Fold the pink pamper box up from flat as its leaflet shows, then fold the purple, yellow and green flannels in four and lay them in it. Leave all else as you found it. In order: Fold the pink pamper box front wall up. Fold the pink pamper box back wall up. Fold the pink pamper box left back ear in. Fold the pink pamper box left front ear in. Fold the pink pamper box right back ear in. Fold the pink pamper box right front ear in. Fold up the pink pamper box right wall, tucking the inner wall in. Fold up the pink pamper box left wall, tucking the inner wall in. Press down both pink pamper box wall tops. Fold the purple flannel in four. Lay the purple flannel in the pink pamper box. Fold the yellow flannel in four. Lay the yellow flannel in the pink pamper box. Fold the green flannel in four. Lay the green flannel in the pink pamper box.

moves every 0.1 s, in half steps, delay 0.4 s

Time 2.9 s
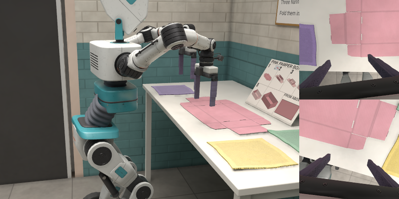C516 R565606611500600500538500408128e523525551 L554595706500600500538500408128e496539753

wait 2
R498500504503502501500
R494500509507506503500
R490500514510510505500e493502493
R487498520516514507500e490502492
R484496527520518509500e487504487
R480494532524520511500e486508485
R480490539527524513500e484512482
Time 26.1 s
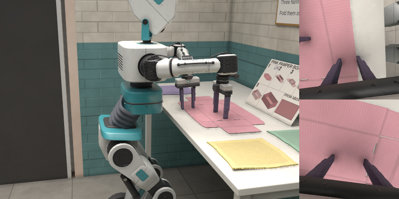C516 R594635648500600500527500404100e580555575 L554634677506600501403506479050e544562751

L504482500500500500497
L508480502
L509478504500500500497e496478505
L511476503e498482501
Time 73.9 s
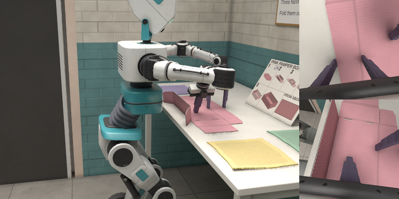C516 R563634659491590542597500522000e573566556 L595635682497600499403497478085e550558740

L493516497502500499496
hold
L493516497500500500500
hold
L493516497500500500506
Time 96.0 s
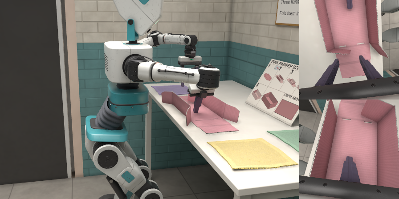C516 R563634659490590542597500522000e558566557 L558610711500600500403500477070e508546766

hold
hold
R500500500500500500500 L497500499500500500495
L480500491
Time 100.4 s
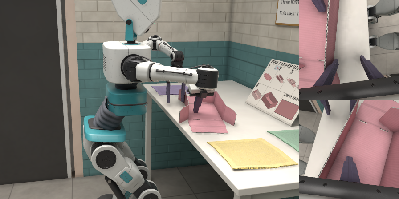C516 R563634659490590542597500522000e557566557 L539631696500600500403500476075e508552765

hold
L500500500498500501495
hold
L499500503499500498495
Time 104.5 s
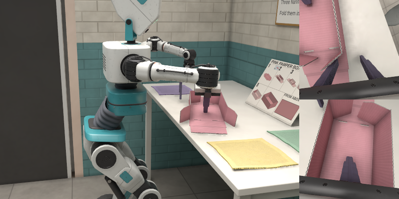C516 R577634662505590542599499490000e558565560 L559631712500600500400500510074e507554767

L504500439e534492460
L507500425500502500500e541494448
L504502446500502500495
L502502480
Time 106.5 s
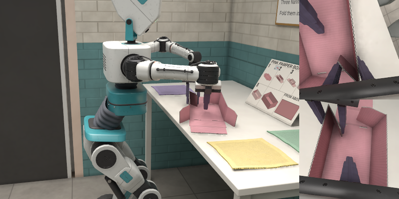C516 R577626661505591542599500490000e557561559 L562631690500600500401500510046e521553752

R528452480486490500500 L482500495500488500500
R542464473486490500510 L482500495500488500500
R554480469486490500507 L482500497501488502497
R560492467486490500509e505486523 L482500497501488502500
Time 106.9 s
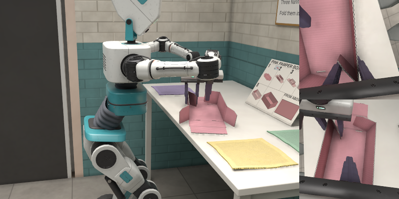C516 R578615659503592538600500493000e557557560 L560631690500600500400500502046e520553752

R564498467487490499500e506488525 L481500496500488500509
R562498468487490499500e507494526 L481500496500490500500
R560500467485492498507e507496531 L483500496498490501500
R558500468485492498507e506490536 L483502496498488501500
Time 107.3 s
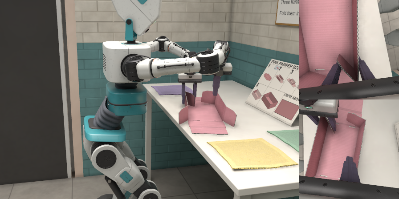C516 R590608652500596527600499502010e559551566 L556631688500600500400500492046e519553753

R556498469487490499500 L485500498500488500500
R555496470487490499503 L487500499501488502500
R551498473485490498500 L493500497
R548500475485490498503
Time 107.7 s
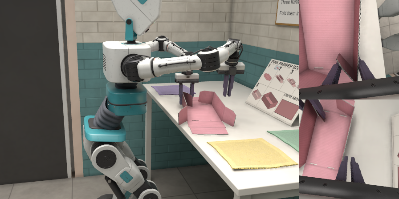C516 R603607645499599517600499509014e560549573 L552631688500600500401500483048e519552754

R543498475486492497500
R536498478486492497500
R522498486
hold
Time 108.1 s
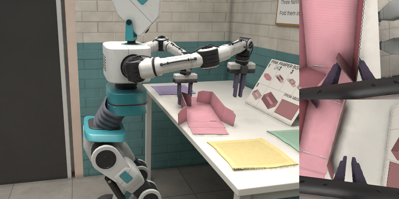C516 R613607640499600508599500517021e561549580 L550631687500600500402500478048e519552754

hold
hold
hold
hold
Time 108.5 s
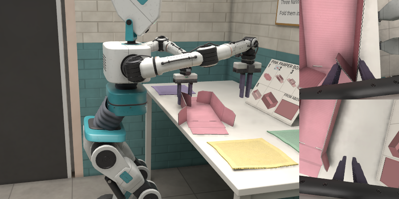C516 R620606636500600500598500521020e562548589 L550631687500600500402500478048e519552754

hold
L498498501
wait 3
L500500500500500500527
L496500509
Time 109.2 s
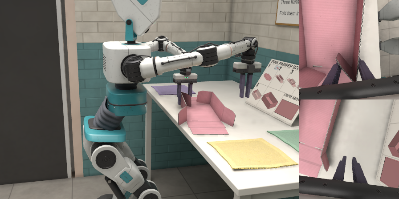C516 R620606636500600500598500521020e562548589 L550631687500600500402500478048e518552754

L485496540
L473488566e448490556
L474478564
L480470548
L479458542
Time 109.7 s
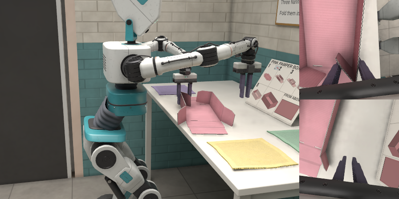C516 R620606636500600500598500521020e562548589 L549631689500600500402500478048e518552755

L474446538500500500495
L482430523
L496422505
L518448479496500500500e509474487
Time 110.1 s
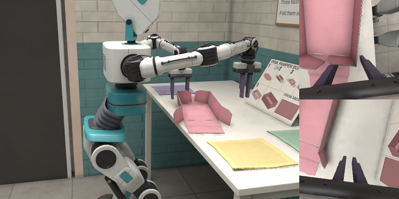C516 R620606636500600500598500521020e562548589 L544625702500600500402500478075e507550766

L534484457487500499495e522490482
L548500444485500498500
L554500435483500496495
L558498431483500496500
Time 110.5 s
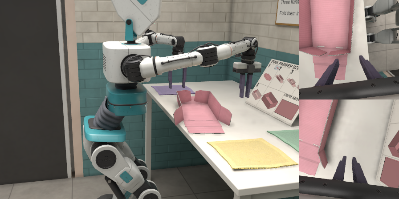C516 R620606636500600500598500521020e562548589 L542610704501600498402500478070e501544769

L561498428483500496495
L564498425483500496500e543506456
L562502426483500496495e541506456
L555522433484500493500
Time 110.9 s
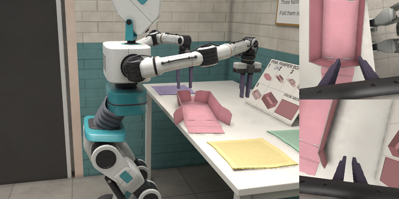C516 R620606636500600500598500521020e562548589 L554609690503599486402499478060e510545762

L544548446484500493495
L528566466483500496500
L513574483483500496495
L503572493482498495500
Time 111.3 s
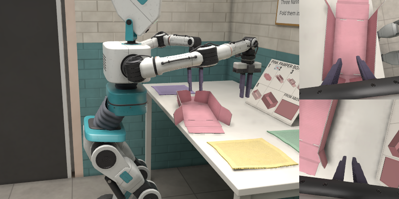C516 R620606636500600500598500521020e562548589 L566610676505597476402499478050e517547754

L501560494485500495495e486544523
L500542496491500496500e494524509
L501528497497500499495
L500522500
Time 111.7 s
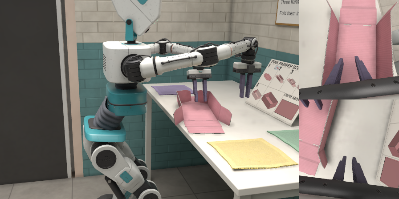C516 R620606636500600500598500521020e562548589 L571626669508592462402500478040e520560754

L500518500500500500495
L499512498
L498514501500500500495
hold
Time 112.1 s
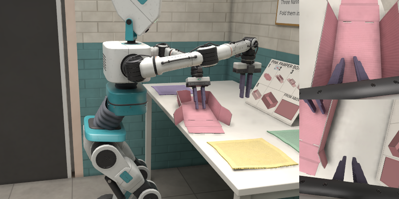C516 R620607636500600500598500521020e562548589 L571633669509591459402500479030e519564755

L498514501501500502495
hold
L501514502503500501495
hold
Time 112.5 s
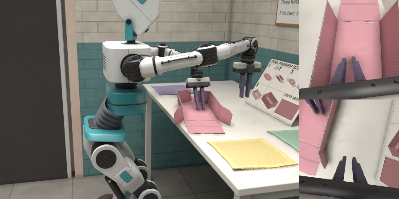C516 R620606636500600500598500521020e562548589 L571634668510590458402501479020e519565755

L501514502501500502497
hold
L501514502501500502497
R498504497
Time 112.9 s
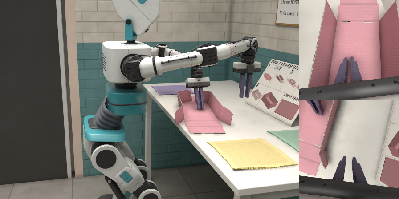C516 R620606636500600500598500521020e562548589 L571634668509590458402500479010e519565755

R479514482500506500500
R461526468500510500500
R447536458500512500500 L499514503502500499500
R446548459499514503500
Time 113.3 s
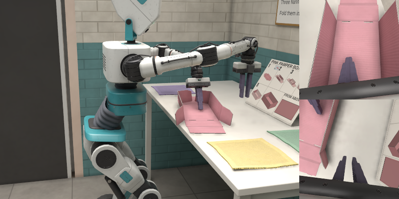C516 R619606636500600500598500521020e562548588 L571634668509590458402500479000e519565755

R462566470499514503500e490522447
R480580484501512502500e495526470
R492576495501512502500e499528487
R499564498501512502500
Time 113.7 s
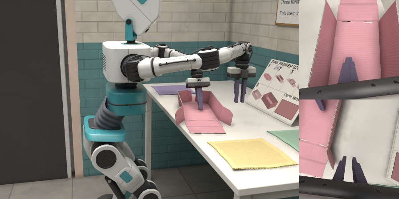C516 R610613628501600500599499513020e561550574 L571634668510590458402501479000e519565755

R503536501
R502512499
hold
hold
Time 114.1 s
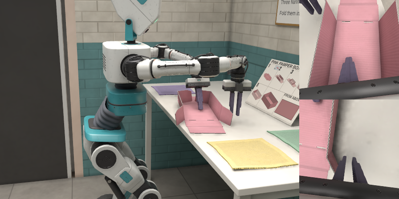C516 R606628625500600500600500503020e560556566 L571634668510590458402501479000e519565755

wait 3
R503502501
hold
hold
R501502497
R491500482
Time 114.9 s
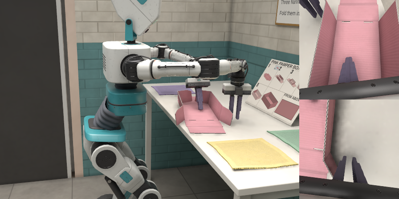C516 R606631625500600500600500502020e560558566 L571634668510590458402501479000e519565755

R479500463498500501510
R467500455
R455502458500500500525
R451502472
R458500489500500500534
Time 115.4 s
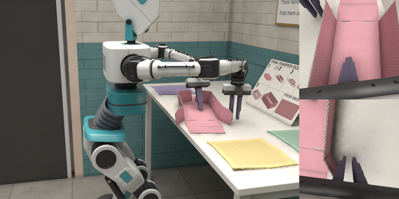C516 R605631623500600500600500502020e559558564 L571634668510590458402501479000e519565755

R466500502
R472502513499500503513e498494497
R476502522e505490511
R477502531
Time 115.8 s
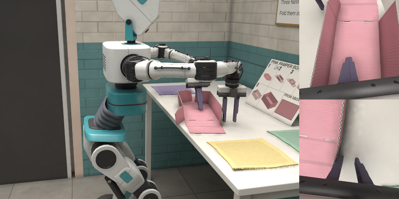C516 R595631614501600500600499502056e553558551 L571634668510590458402501479000e519565755

R478500540
R479500546
R484502546
R491502546500500500495
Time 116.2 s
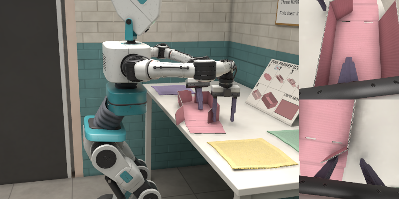C516 R590631617500600500600500502075e553557552 L571634668510590458402501479000e519565755

R493500564
R491500576
R494500554
R498502520500500500495
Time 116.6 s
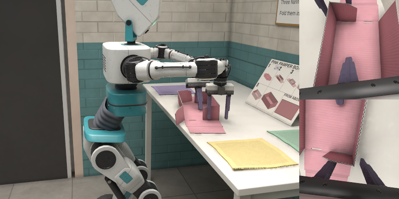C516 R585631627500600500600500502075e557556559 L571634668510590458402501479000e519565755

R502502503
R503502501503502501495
hold
R502502499500500500495
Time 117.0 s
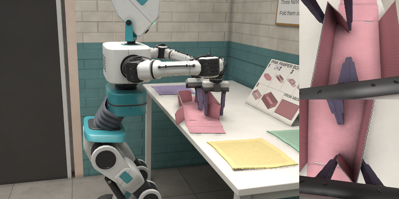C516 R583631639500600499600500502070e560557568 L571634668510590458402501479000e519565755

hold
R500500500500500500495
R502500499500500500520
hold
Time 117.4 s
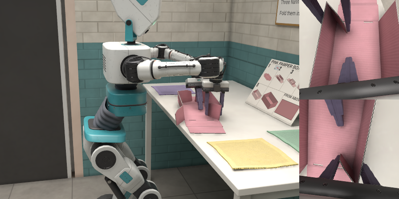C516 R583631640500600500600500501060e560557568 L571634668510590458402501479000e519565756

R502500492
R507496458e488494463
R512490429e478490438
R511482431e477488444
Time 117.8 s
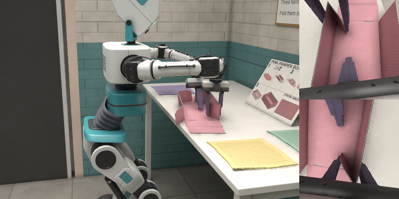C516 R583631640500600500600500501051e560557568 L571634668510590458402501479000e519565756

R509472450
R516458457
R520446457500500500495
R513430473
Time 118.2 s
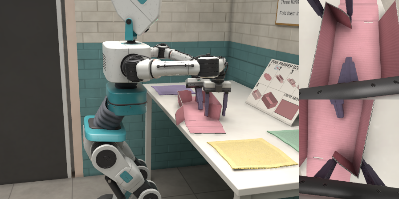C516 R584630631500600500600500501076e558556561 L571634668510590458402501479000e519565755

R502424492498500501485
R479450504498500504500
R455482507497500507487e496482500
R440498507498500508500
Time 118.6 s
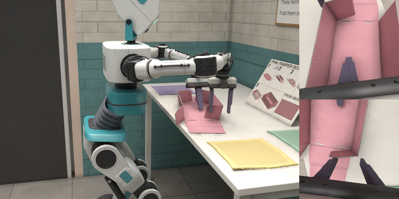C516 R588619620500600501600500501076e553551552 L571634668510590458402501479000e519565755

R433498509499500510490
R426496511499500510500
R422496511496500509490
R419496511497500511500
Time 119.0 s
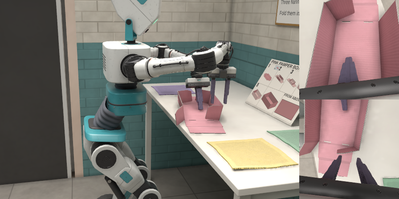C516 R583610620498600499600502502050e552548552 L571634668510590458402501479000e519565755

R415496511499500510490e496490498
R412496510499500510500
R410494511499500510500
R410494514499500510500
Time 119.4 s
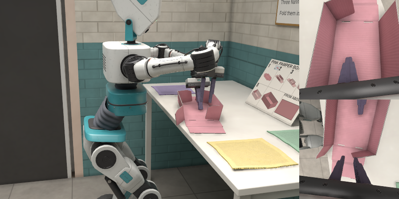C516 R564609622491600498600509501030e551547551 L571634668510590458402501479000e519565755

R411496513499500510500
R415506511497500511500e506488517
R424520510499500510500
R450544508500500507500
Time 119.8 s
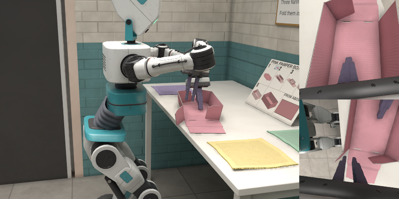C516 R547607624485599497599515501020e551545551 L571634668510590458402501479000e519565755

R479566504
R495574503
R500570500
R502562499
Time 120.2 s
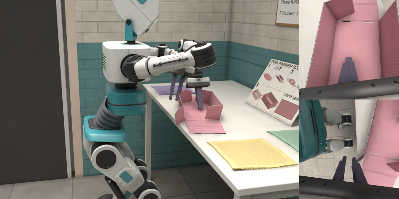C516 R528609626479598496598521501020e552543555 L571634668510590458402501479000e519565755

R500552500e505520504
R501530502
hold
hold
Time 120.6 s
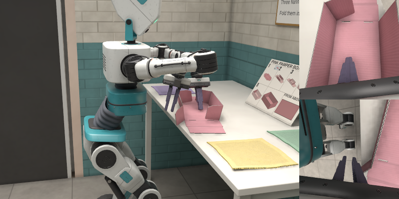C516 R525626626477597495597523501020e555553556 L571634668510590458402501479000e519565755

hold
hold
R506502480
R514502458500500500510
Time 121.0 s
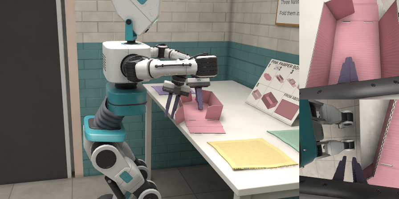C516 R524631627478597496597523501020e556554557 L571634668510590458402501479000e519565755

R531500445501500497500
R549500443502500492525
R559502458500500488500
R561502481501500487519
R550502501501500487500
